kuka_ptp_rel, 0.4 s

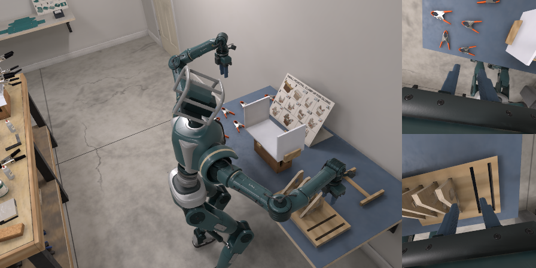R joints 84 70 -79 86 -92 95 9, 467 -452 948, 1 1 -100, 11 -99 -1, 40. L joints 167 61 -131 99 -53 115 -140, 330 361 1221, -1 0 -100, 11 -99 0, 34. Torso joints 362. Base. Camera -251 -1133 2163, 19 73 -65, 93 -35 -12

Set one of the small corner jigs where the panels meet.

R: PTP_REL {A1 -0.02, A2 -0.01, A3 -0.01, A4 -0.08, A5 0.01, A6 -0.03, A7 -0.07}
L: PTP_REL {A1 -0.03, A2 -0.08, A3 0.01, A4 -0.01, A5 0.04, A6 -0.03, A7 0.03}
SET_base({forward 6.8, left 43.8, turn_left -1.10})
